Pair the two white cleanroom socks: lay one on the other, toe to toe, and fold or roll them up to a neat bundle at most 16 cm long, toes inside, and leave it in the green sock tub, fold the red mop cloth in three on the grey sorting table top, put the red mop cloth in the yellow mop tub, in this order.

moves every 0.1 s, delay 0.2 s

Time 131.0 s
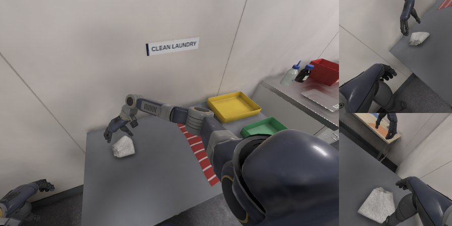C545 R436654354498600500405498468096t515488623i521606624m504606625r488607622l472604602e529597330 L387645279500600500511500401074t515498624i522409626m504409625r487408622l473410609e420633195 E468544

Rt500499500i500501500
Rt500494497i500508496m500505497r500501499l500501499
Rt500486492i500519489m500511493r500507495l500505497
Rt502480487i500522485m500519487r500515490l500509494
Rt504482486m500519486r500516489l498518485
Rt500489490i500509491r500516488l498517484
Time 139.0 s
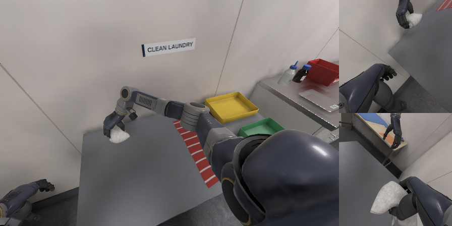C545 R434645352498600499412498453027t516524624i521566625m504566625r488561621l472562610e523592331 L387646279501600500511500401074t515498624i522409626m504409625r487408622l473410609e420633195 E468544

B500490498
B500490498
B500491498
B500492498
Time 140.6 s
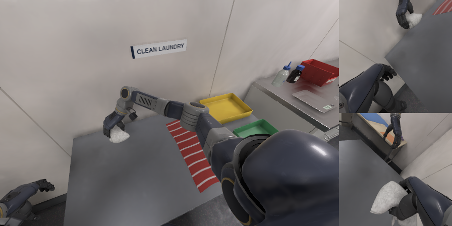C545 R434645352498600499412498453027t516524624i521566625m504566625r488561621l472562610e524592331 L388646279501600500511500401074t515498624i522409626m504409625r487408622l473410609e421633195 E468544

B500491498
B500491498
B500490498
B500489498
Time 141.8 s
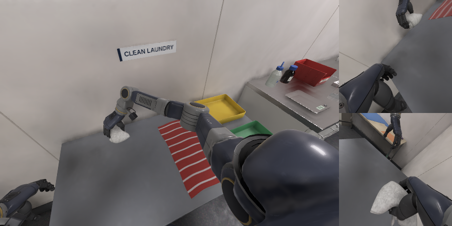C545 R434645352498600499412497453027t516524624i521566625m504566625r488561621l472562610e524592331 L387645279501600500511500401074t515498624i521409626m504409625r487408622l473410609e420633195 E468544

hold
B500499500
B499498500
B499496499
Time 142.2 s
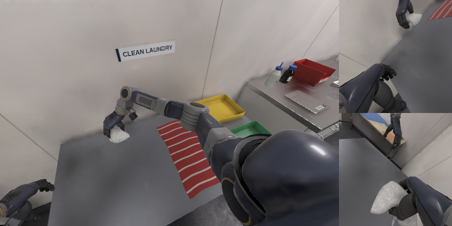C545 R434645352498600499412498453027t516524624i521566625m504566625r488561621l472562610e524592331 L387646279501600500511500401074t515498624i521409626m504409625r487408622l473410609e421633195 E468544

B500494498
B500493498
B500492499
B500491498
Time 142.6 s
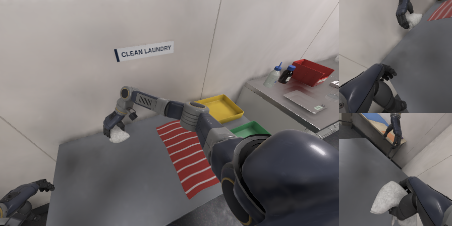C545 R434645352498600499412498453027t516524624i521566625m504566625r488561621l472562610e523592331 L387645279501600500511500401074t515498624i522409626m504409625r487408622l473410609e420633195 E468544

B500490498
B500490498
B500490498
B500490497
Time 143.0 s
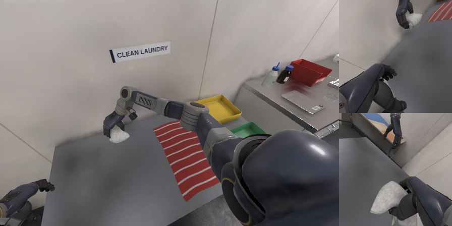C545 R434645352498600499412498453027t516524624i521566625m504566625r488561621l472562610e524592331 L387646279501600500511500401074t515498624i521409626m504409625r487408622l473410609e421633195 E468544

B500490498
B500491498
B500492498
B500493498
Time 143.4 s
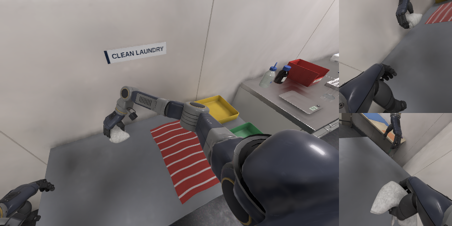C545 R434645352498600499412497453027t516524624i521566625m504566625r488561621l472562610e524592331 L387645279501600500511500401074t515498624i522409626m504409625r487408622l473410609e420633195 E468544

B500494499
B500495499
B500497499
B500498500
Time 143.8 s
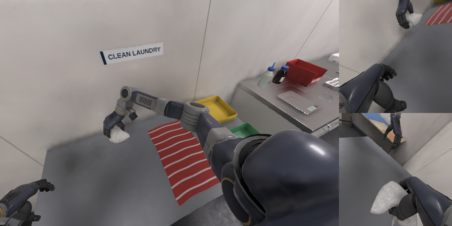C545 R434645352498600499412497453027t516524624i521566625m504566625r488561621l472562610e523592331 L387645279500600500511500401074t515498624i521409626m504409625r487408622l473410609e420633195 E468544

hold
B500498500
B500497499
B500495499
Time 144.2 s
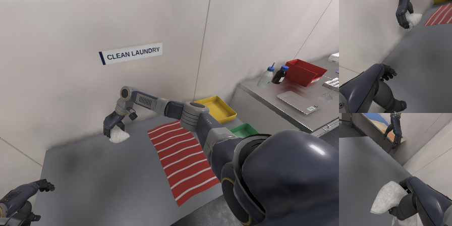C545 R434645352498600499412498453027t516524624i521566625m504566625r488561621l472562610e524592331 L387646279501600500511500401074t515498624i522409626m504409625r487408622l473410609e421633196 E468544

B500494498
B500493498
B500492498
B500490498
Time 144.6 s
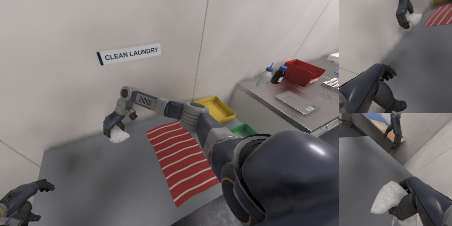C545 R434645352498600499412498453027t516524624i521566625m504566625r488561621l472562610e524592331 L387645279501600500511500401074t515498624i522409626m504409625r487408622l473410609e421633195 E468544

B500490498
B500490498
B499490498
B499490498
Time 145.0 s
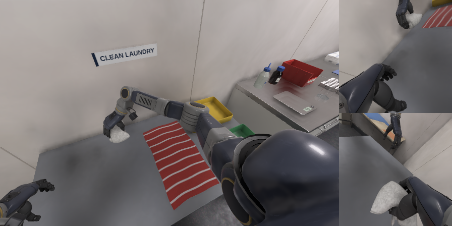C545 R434645352498600499412498453027t516524624i521566625m504566625r488561621l472562610e524592331 L387645279501600500511500401074t515498624i521409626m504409625r487408622l473410609e420633195 E468544

B500490498
B500491498
B500492498
B500494498
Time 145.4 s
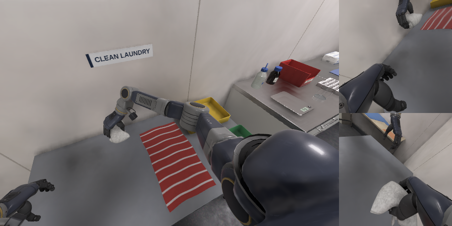C545 R434645352498600499412498453027t516524624i521566625m504566625r488561621l472562610e523592331 L387645279501600500511500401074t515498624i521409626m504409625r487408622l473410609e420633195 E468544

B500495499
B500496499
hold
hold
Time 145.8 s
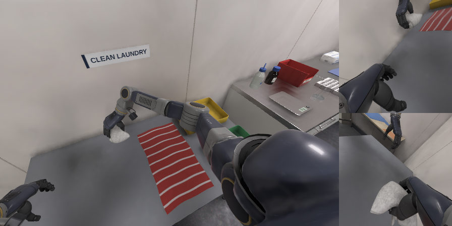C545 R434645352498600499412498453027t516524624i521566625m504566625r488561621l472562610e524592331 L387645279501600500511500401074t515498624i521409626m504409625r487408622l473410609e421633195 E468544

B500499500
B500497500
B500495499
B500494498
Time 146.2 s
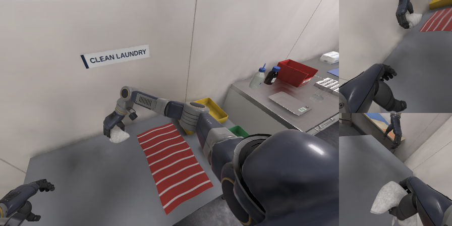C545 R434645352498600499412498453027t516524624i521566625m504566625r488561621l472562610e524592331 L387646279501600500511500401074t515498624i521409626m504409625r487408622l473410609e421633195 E468544

B500493498
B500492498
B500491498
B500490498
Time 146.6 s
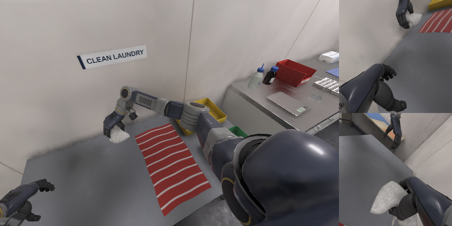C545 R434645352498600499412498453027t516524624i521566625m504566625r488561621l472562610e523592331 L387645279501600500511500401074t515498624i521409626m504409625r487408622l473410609e420633195 E468544

B500490498
B500490498
B500490498
B500490498
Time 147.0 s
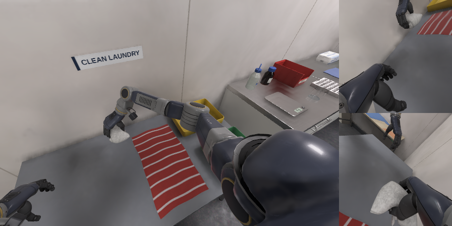C545 R434645352498600499412498453027t516524624i521566625m504566625r488561621l472562610e524592331 L387645279501600500511500401074t515498624i521409626m504409625r487408622l473410609e420633195 E468544

B500491498
B500492498
B500494498
B500495499
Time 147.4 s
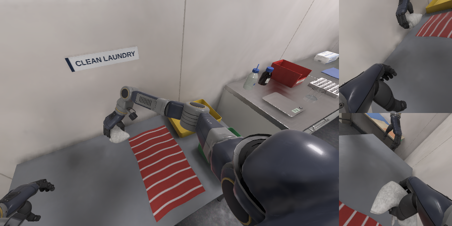C545 R434645352498600499412497453027t516524624i521566625m504566625r488561621l472562610e524592331 L387645279500600500511500401074t515498624i522409626m504409625r487408622l473410609e420633195 E468544

B500496499
hold
hold
B500499500
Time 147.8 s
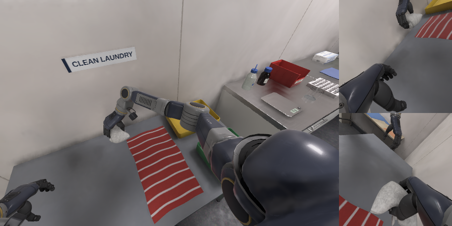C545 R434645352498600499412497453027t516524624i521566625m504566625r488561621l472562610e524592331 L387645279500600500511500401074t515498624i522409626m504409625r487408622l473410609e420633195 E468544

B500497500
B499495499
B499494499
B500493498
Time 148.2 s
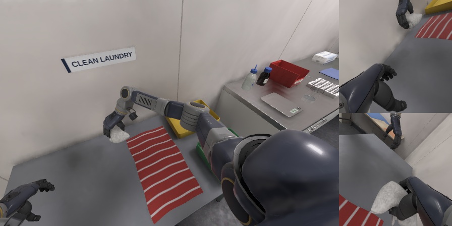C545 R434645352498600499412498453027t516524624i521566625m504566625r488561621l472562610e524592331 L388646279501600500511500401074t515498624i521409626m504409625r487408622l473410609e421633196 E468544

B500492498
B500491498
B500490498
B500490498
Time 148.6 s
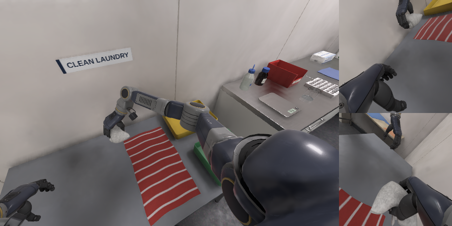C545 R434645352498600499412498453027t516524624i521566625m504566625r488561621l472562610e524592331 L387646279501600500511500401074t515498624i521409626m504409625r487408622l473410609e421633195 E468544

B500490498
B500490498
B500490498
B500491498
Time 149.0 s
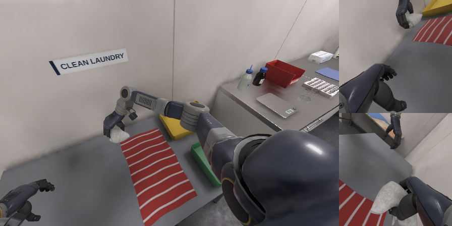C545 R434645352498600499412498453027t516524624i521566625m504566625r488561621l472562610e524592331 L387645279501600500511500401074t515498624i521409626m504409625r487408622l473410609e421633195 E468544

B500492498
B500493498
B500494498
B500496499
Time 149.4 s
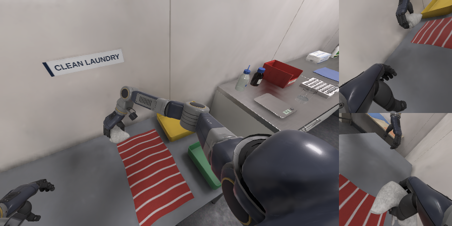C545 R434645352498600499412497453027t516524624i521566625m504566625r488561621l472562610e523592330 L387645279500600500511500401074t515498624i522409626m504409625r487408622l473410609e420633195 E468544

B500497500
hold
hold
B500498499
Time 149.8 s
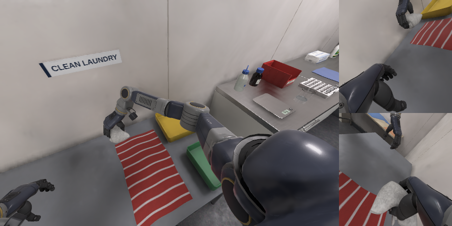C545 R434645352498600499412497453027t516524624i521566625m504566625r488561621l472562610e524592331 L387645279500600500511500401074t515498624i521409626m504409625r487408622l473410609e420633195 E468544

B500496499
B500495499
B500494499
B500492498
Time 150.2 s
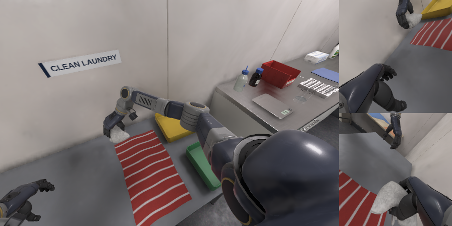C545 R434645352498600499412498453027t516524624i521566625m504566625r488561621l472562610e524592331 L388646279501600500511500401074t515498624i522409626m504409625r487408622l473410609e421633195 E468544

B500491498
B500490498
B500490498
B500490497
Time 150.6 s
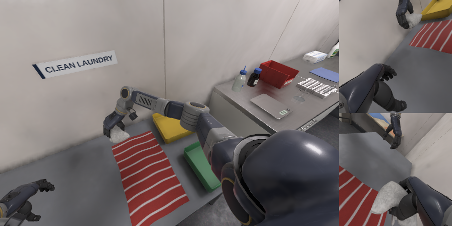C545 R434645352498600499412498453027t516524624i521566625m504566625r488561621l472562610e523592331 L387646279501600500511500401074t515498624i521409626m504409625r487408622l473410609e420633195 E468544

B500490497
B499490498
B499491498
B500492498
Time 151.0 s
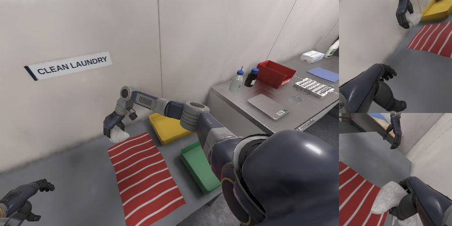C545 R434645352498600499412498453027t516524624i521566625m504566625r488561621l472562610e524592331 L387646279501600500511500401074t515498624i521409626m504409625r487408622l473410609e421633195 E468544

B500492498
B500493499
B500495499
B500497499
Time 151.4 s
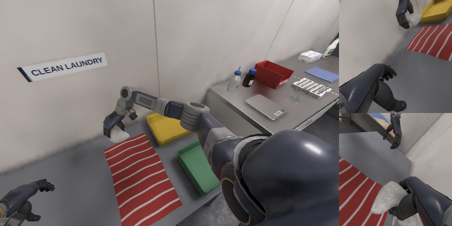C545 R434645352498600499412498453027t516524624i521566625m504566625r488561621l472562610e524592331 L387646279501600500511500401074t515498624i522409626m504409625r487408622l473410609e421633195 E468544

hold
B500499500
B500498500
B500497500
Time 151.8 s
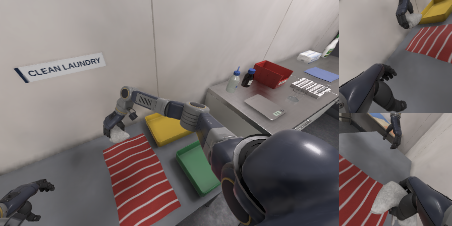C545 R434645352498600499412498453027t516524624i521566625m504566625r488561621l472562610e524592331 L387645279501600500511500401074t515498624i522409626m504409625r487408622l473410609e421633195 E468544

B500496499
B500494498
B500493498
B500492499
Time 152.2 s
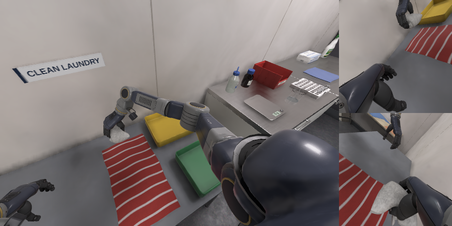C545 R434645352498600499412498453027t516524624i521566625m504566625r488561621l472562610e524592331 L387646279501600500511500401074t515498624i521409626m504409625r487408622l473410609e421633196 E468544

B500491498
B500490498
B500490498
B500490498
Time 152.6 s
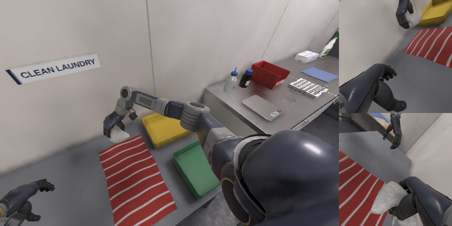C545 R434645352498600499412498453027t516524624i521566625m504566625r488561621l472562610e523592331 L387646279501600500511500401074t515498624i521409626m504409625r487408622l473410609e420633195 E468544

B500490497
B500490498
B500491498
B500492498
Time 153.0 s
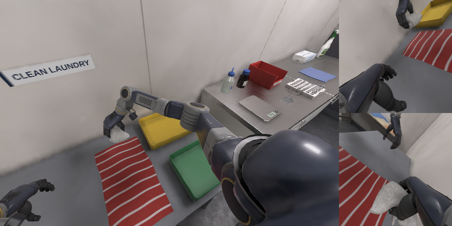C545 R434645352498600499412498453027t516524624i521566625m504566625r488561621l472562610e523592331 L387645279501600500511500401074t515498624i521409626m504409625r487408622l473410609e420633195 E468544

B500493498
B500494499
B500496499
B500497499
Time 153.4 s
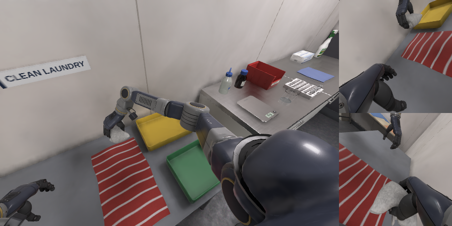C545 R434645352498600499412497453027t516524624i521566625m504566625r488561621l472562610e523592331 L387645279500600500511500401074t515498624i521409626m504409625r487408622l473410609e420633195 E468544

hold
B500499500
B500497500
B500495499
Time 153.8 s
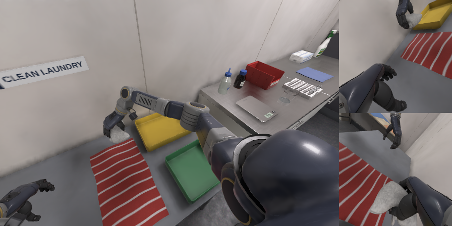C545 R434645352498600499412497453027t516524624i521566625m504566625r488561621l472562610e524592331 L387645279501600500511500401074t515498624i521409626m504409625r487408622l473410609e421633195 E468544

B500493498
B500491498
B500488498
B499487497
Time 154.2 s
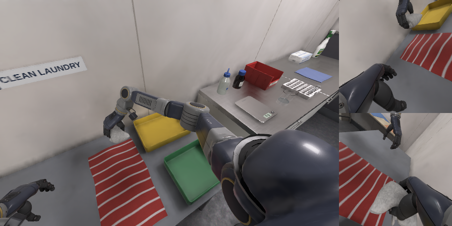C545 R434645352498600499412498453027t516524624i521566625m504566625r488561621l472562610e523592331 L387646279501600500511500401074t515498624i522409626m504409625r487408622l473410609e420633195 E468544

B499486497
B500485497
B500484496
B500483496
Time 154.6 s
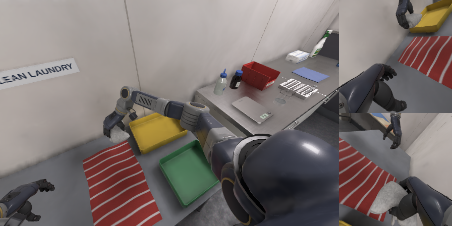C545 R434645352498600499412498453027t516524624i521566625m504566625r488561621l472562610e524592331 L387645279501600500511500401074t515498624i521409626m504409625r487408622l473410609e421633196 E468544

B500483496
B500484497
B500484496
B500484496
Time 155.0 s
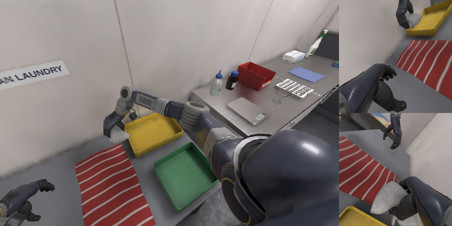C545 R434645352498600499412498453027t516524624i521566625m504566625r488561621l472562610e523592330 L387646279501600500511500401074t515498624i522409626m504409625r487408622l473410609e420633195 E468544

B500485497
B500487498
B500489497
B499490497
